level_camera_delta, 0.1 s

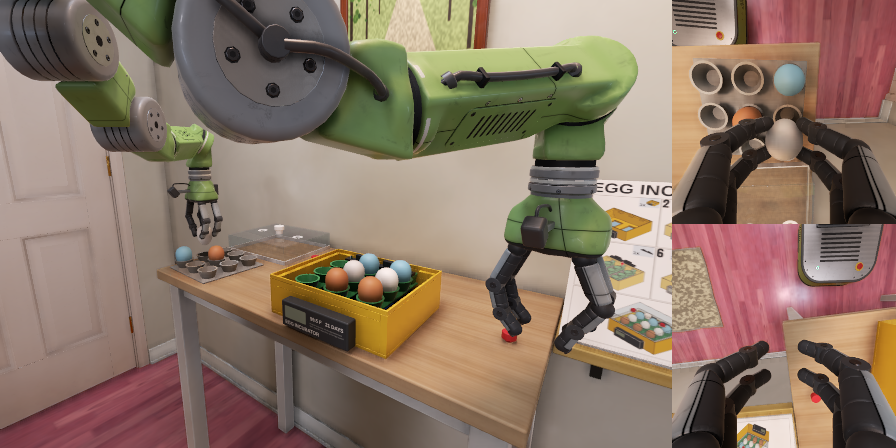R 234 194 352, 0 100 0, -73 0 69, 31, tips 18 -24 147, 18 23 147, -18 24 147, -18 -24 147. L -377 229 946, 0 100 0, -76 0 65, 24, tips 18 21 146, 18 -19 145, -18 -19 146, -18 20 145. Base. Camera 320, 0 21 98, 100 0 0

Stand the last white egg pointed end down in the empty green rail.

R500500500500500500501t500500500i500500500m500499500r500501500 L528464478499500500485t500492497i500511497m500512496r500489497 B500500500
